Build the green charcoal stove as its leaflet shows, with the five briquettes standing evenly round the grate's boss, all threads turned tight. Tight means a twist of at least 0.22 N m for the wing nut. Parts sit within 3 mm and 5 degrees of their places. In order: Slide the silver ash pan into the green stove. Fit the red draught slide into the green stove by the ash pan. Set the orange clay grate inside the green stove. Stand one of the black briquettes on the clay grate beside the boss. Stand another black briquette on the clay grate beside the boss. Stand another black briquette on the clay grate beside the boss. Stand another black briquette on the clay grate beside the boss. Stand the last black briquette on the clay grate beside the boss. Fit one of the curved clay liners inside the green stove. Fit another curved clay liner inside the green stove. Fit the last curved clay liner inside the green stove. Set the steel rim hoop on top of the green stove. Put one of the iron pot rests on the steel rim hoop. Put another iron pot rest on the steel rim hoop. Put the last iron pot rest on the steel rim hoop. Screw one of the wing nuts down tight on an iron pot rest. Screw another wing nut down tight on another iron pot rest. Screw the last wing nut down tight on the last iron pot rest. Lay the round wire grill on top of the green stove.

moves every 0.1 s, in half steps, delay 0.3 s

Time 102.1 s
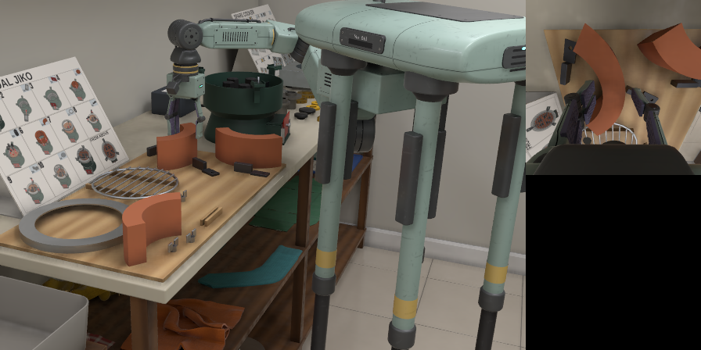C520 R455629675500600500593500464060e535576716

hold
R500500500
hold
hold
hold
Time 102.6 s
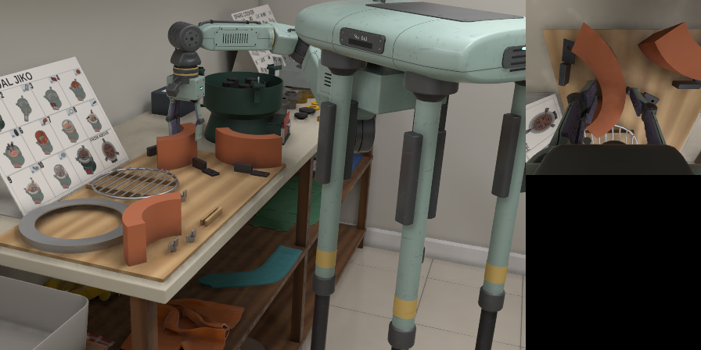C520 R455629675500600500593500464048e535576716

hold
hold
R500496500
R500476500
R502446503
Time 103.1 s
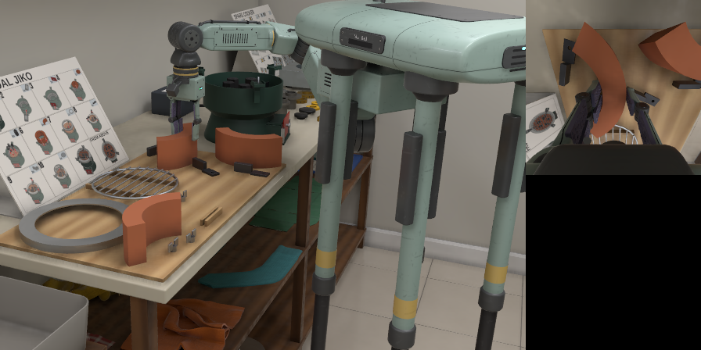C520 R455629675500600500593500464039e535576716

R511412512501498502500
R520386525e530460487
R528384537501498502500e534460486
R532388543e534464486
R533390548500498500500e531468486
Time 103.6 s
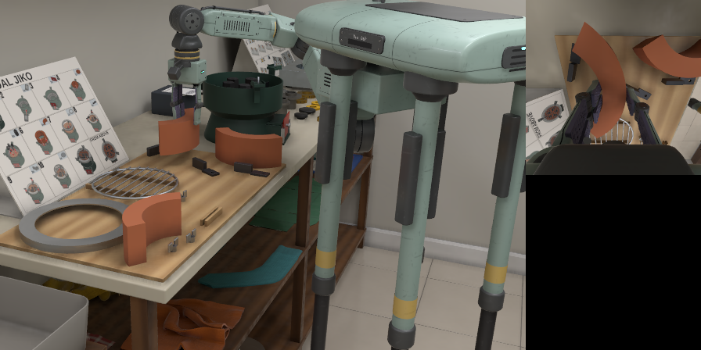C520 R457612678500600500594499465039e538571714

R536396556500496500500e530472487
R545426573501494502500e540492499
R557458594501494502500e553508510
R562478605500494500500e563508508
R562482601500494500500e564494495
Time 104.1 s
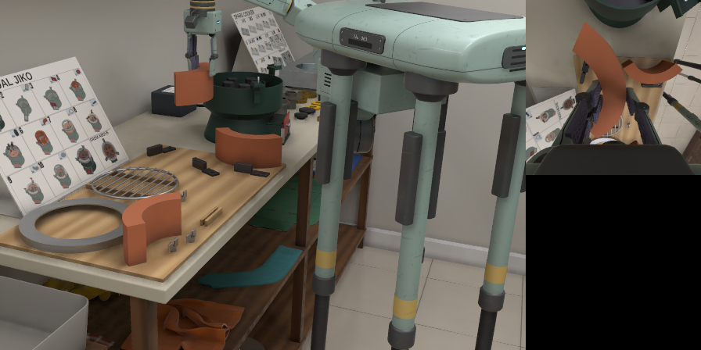C520 R467586692500600500595500469039e547564711

R567482597503496501500e567488488
R570482595503494501500e568486482
R579484591502494499500e566484479
R585484582500494500500e565486478
R589486570501494502500e566490476
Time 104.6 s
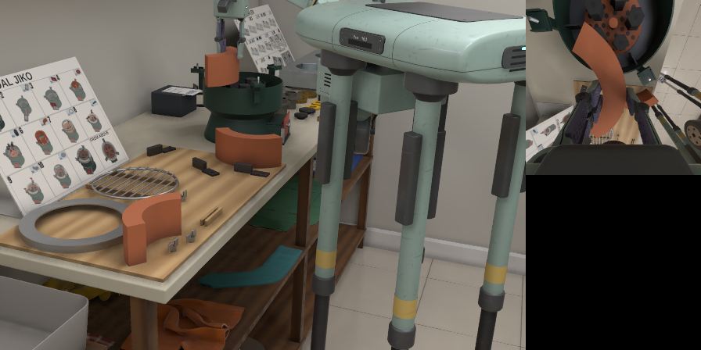C520 R485582721500600500597500475039e564564711

R590488557503496501500e563494476
R574490541503498501500e550496478
R549492525503498501500e533498485
R521494510e516498491
R506494501e505498497
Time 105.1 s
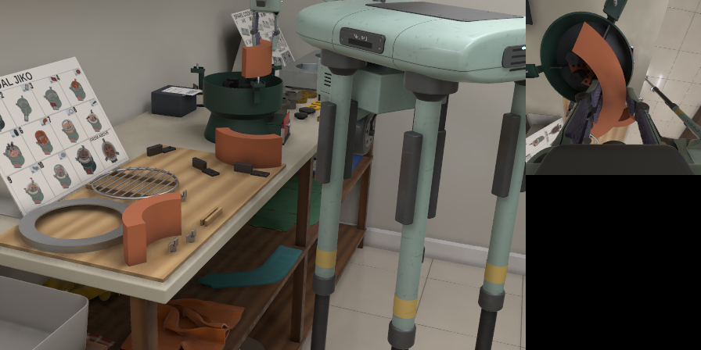C520 R509580739500600500598501479039e581562705

Re499498498
hold
R499496498
R502508499
R502522499
R503532501498500501500
R503532498
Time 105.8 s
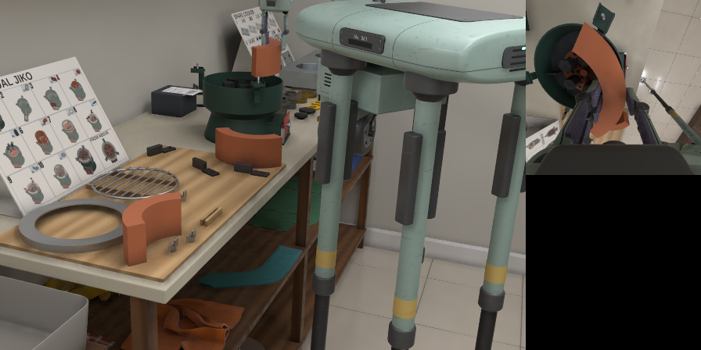C520 R511580740500600501598500480039e583562704

R503526498e514512500
R506518498e513508498
R504516499e510508500
R502516499e507508503
R500518500e507508503
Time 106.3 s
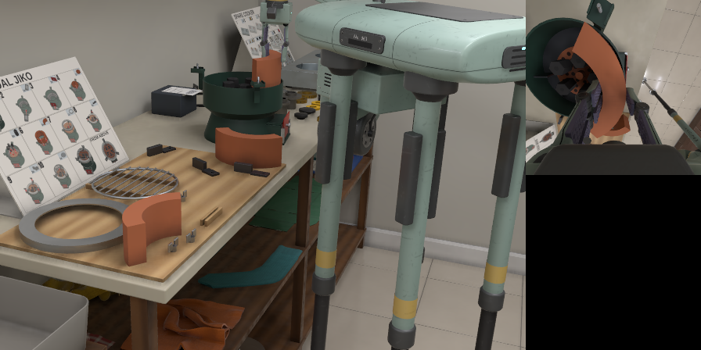C520 R512590740500600500598500480039e587567705

R500520500e507510503
R499528498498500501500e508514504
R499532498e508516504
R500526500e508514504
R500518500e507510503
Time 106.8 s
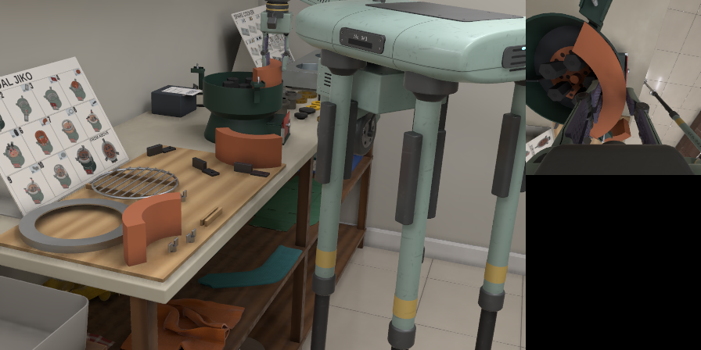C520 R512597740500600500598500480039e590570707

R499506498e503504501
R501498497e502500499
Re502500499
hold
R500502500500500500514
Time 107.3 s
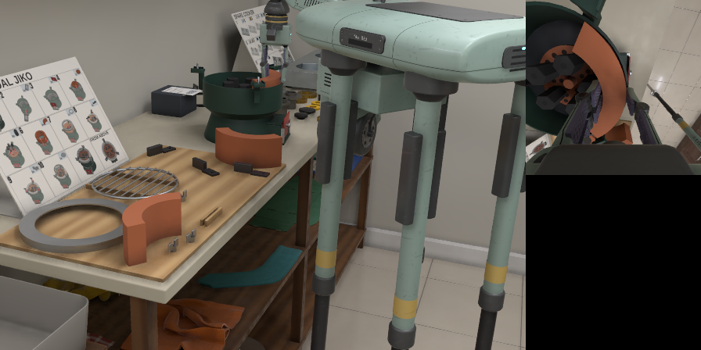C520 R512603740500600500598500480039e591572707

hold
hold
hold
hold
hold
R500496500
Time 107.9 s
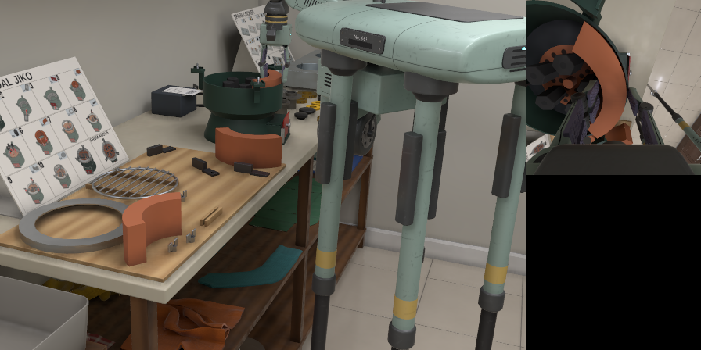C520 R512604740500600500598500480053e591573707

R499474498500498500500
R498450489500494500500
R489440459500476500500
R479444427500456500500e487476492
R469464402502442499500e486484497
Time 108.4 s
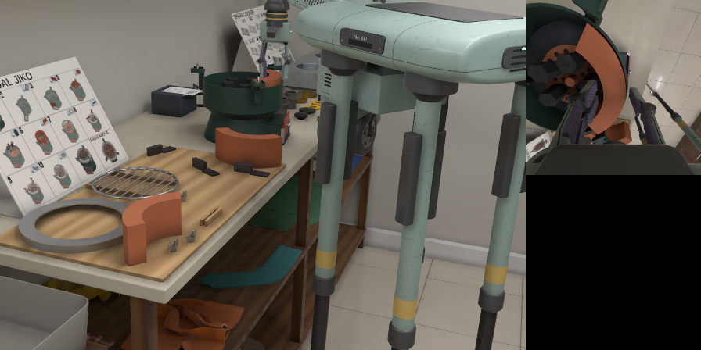C520 R512596738500600500599500484053e589571707

R465482386502430499500e483498507
R465496381499426498500e477508516
R465504381497428499500e468508520
R463516380497428499500e458512524
R467530384497430499500e452518526
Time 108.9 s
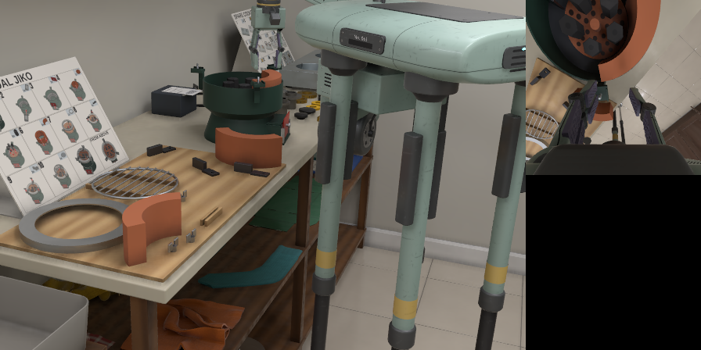C520 R504589713500600501593500536053e585568707

R469554398497438499500
R473576414497448499500
R479588427497456499500
R481586438498462501500
R486568454498472501500
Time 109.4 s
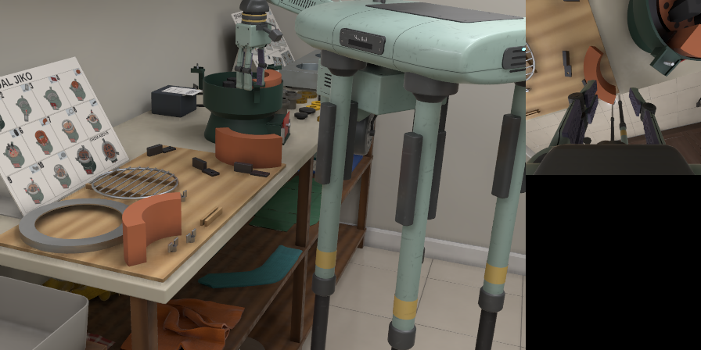C520 R496601683500600501555499583053e573573714

R491542470497482499500e481516511
R496522483
R499506496498498501500
R500500500
hold
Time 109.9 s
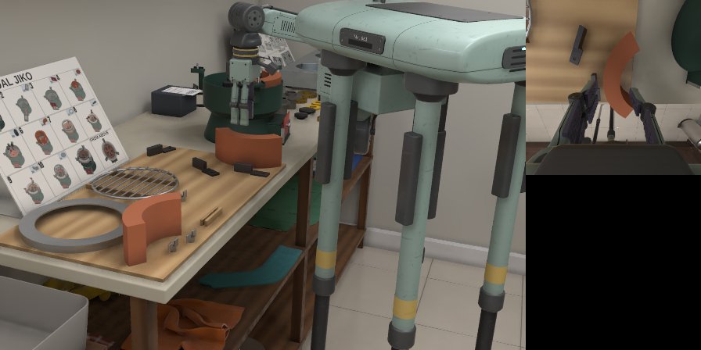C520 R492616672501600500535499594053e566580718

R498504501500500500507
R497518499
R499534498
R502540499
R500540500
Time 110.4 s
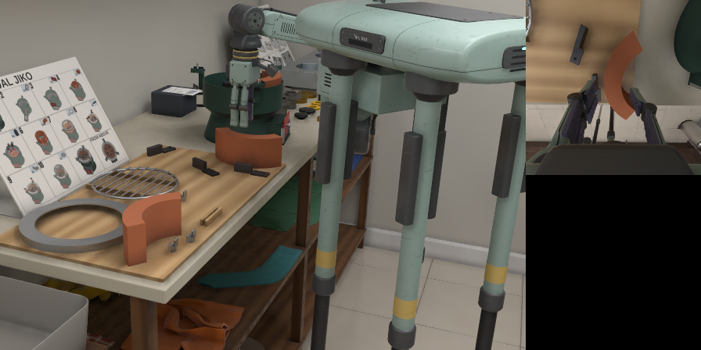C520 R492618672500600500535500594060e566581719

R500536500
R500530500
R500516500
R500506500
hold
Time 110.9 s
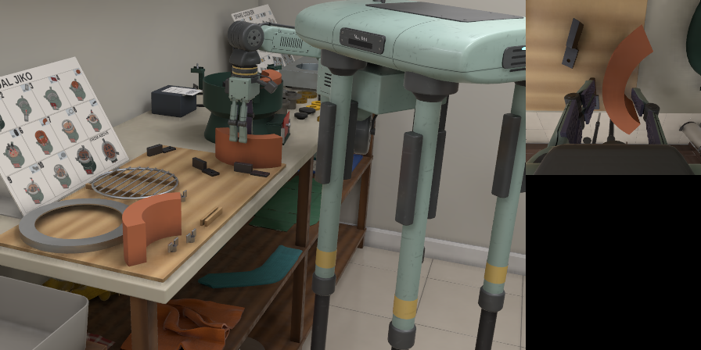C520 R492628672500600500535500594060e566586720

hold
R500500500500498500464
hold
R500500500500500500500
hold
hold
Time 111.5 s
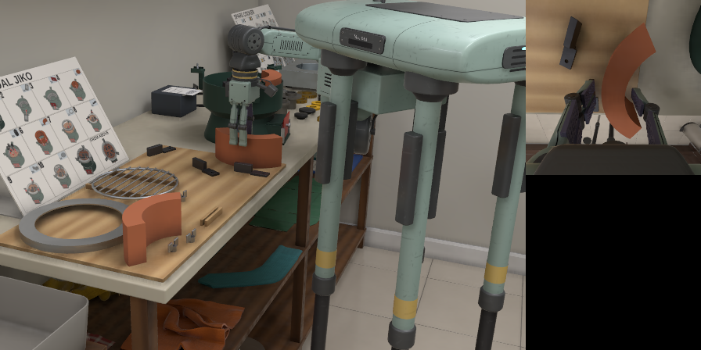C520 R492629672500600500534500594056e566586721

hold
hold
hold
R500494500
R500474500
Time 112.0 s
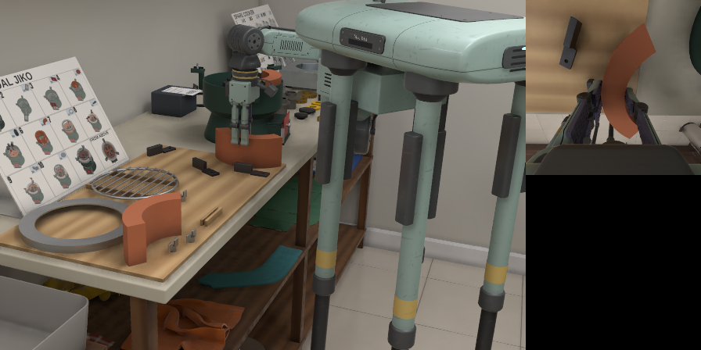C520 R492629672500600500534500594036e566586721

R497446502e499470491
R486416515501504502500
R474394530503508501500
R465392544502510499500
R459398553500512500500
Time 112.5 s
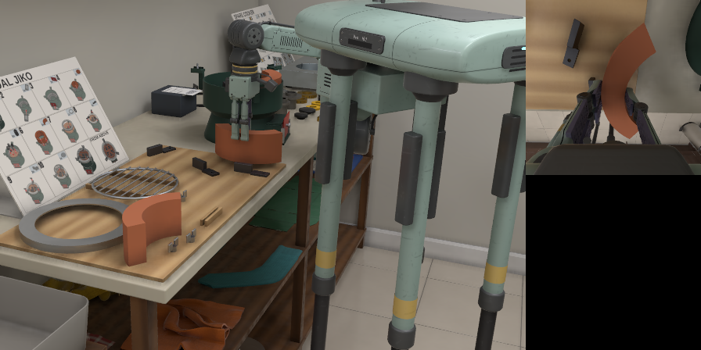C520 R491619674500600499535501594036e566581719

R459402560501512502500e473456482
R462402565503512501500e474454479
R465404570503514501500e473454478
R469416575502516503500e481450472
R474442593504520502500e492460474
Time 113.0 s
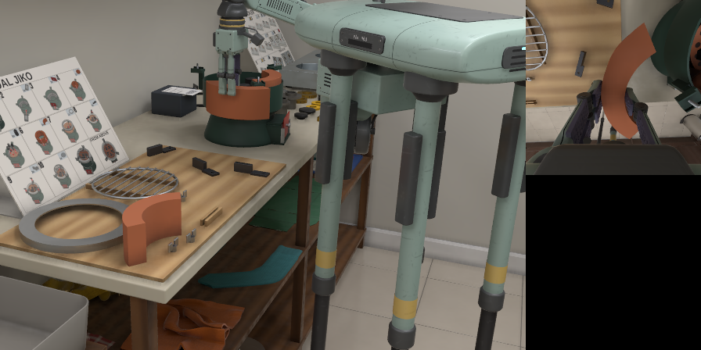C520 R480591689501600499545501589036e557569714

R481470607505522504500e495478486
R489486614505522504500e498492494
R500494609504520502500e499498498
R504498580506514501500
R506498554504510499500
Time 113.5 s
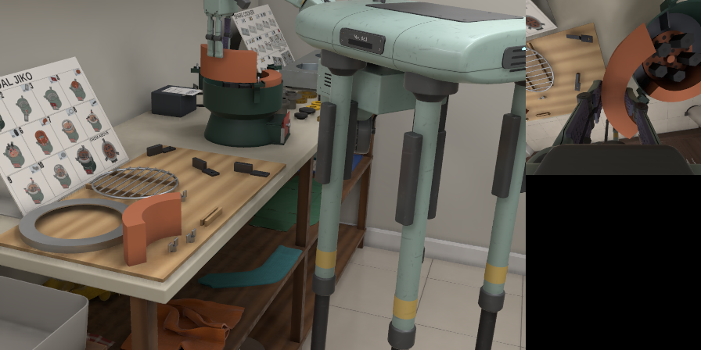C520 R474579711498600500559501581036e554562710

R503498525
hold
hold
R502494499
R502496499
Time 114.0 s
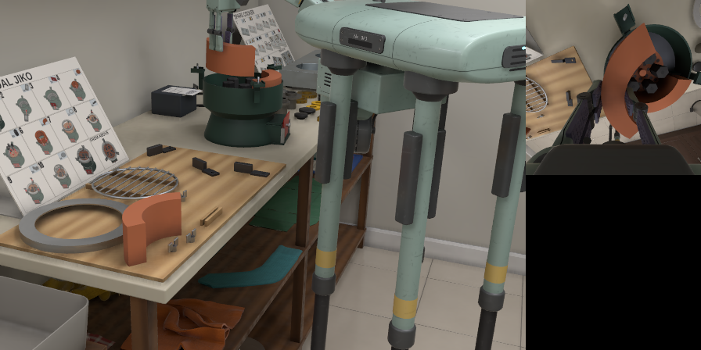C520 R475579727498600502566500575036e553562711

R500510500e506502501
R498526501499500498500e508510504
R498534501e508516509
R499534498499500498500e507516510
R497528495499500498500e505512507
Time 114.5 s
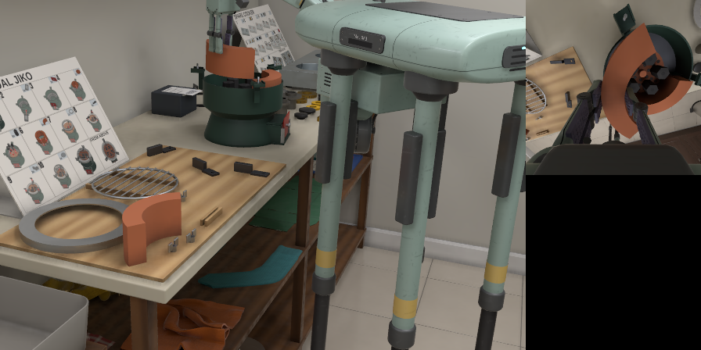C520 R475583727498600502566500575036e554564711

R497520495e501510504
R498516497e502508503
R500514500499500498500e502506503
R500518500e505510504
R500524500e506512505
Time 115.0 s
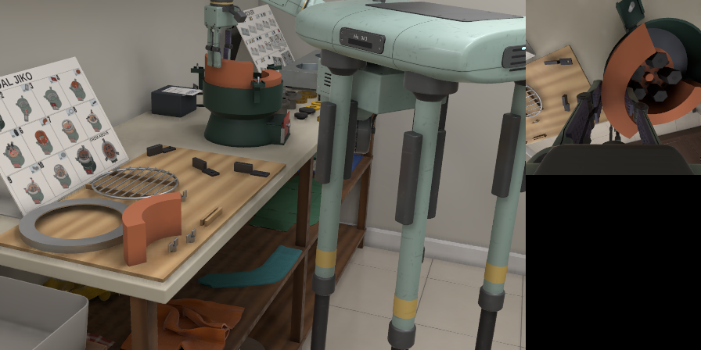C520 R474592727499600501566500575036e556568714

R503528501e509514506
R503530501e509514506
R502528499e509514506
R502518499e505508504
R502508499e503502501
